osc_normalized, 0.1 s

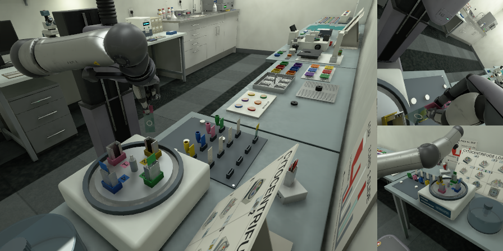R 475 -246 244, -2 0 -100, -52 86 1, 0, tips 13 34 104, 15 43 105, 6 38 53, -9 36 47. Base. Camera 854 -571 489, -52 67 -52, 81 59 -5

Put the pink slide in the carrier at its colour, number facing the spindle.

[-0.046, -0.048, -0.002, 0.010, 0.001, 0.147, 1.00, 0.000, 0.000, 0.000, 0.000, 0.000, 0.000, 0.000, 0.000, 0.000, 0.000, 0.000, 0.000, 0.000, 0.000, 0.000]
